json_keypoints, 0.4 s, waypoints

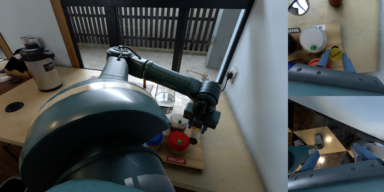R 91 -360 488, 0 -1 -100, 2 -100 1, 110. L 386 353 986, 20 16 -97, 62 -78 0, 40. Base. Head 70 36. Camera 59 82 1418, 28 76 -59, 94 -34 0
{"right": {"points": [91.1, -357.9, 608.0, 90.0, -294.6, 487.1, 92.5, -424.5, 489.0]}, "left": {"points": [361.7, 334.4, 1102.3, 404.7, 329.9, 986.4, 367.4, 377.0, 986.3]}, "base": [0.0, 0.0, 0.000], "head": [1.221, 0.637]}

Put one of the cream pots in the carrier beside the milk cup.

{"right": {"points": [90.9, -357.9, 607.9, 89.8, -294.7, 486.9, 92.3, -424.6, 488.8]}, "left": {"points": [361.7, 334.4, 1086.8, 404.2, 330.9, 970.9, 367.7, 376.2, 970.7]}, "base": [0.1, 0.0, 0.000]}
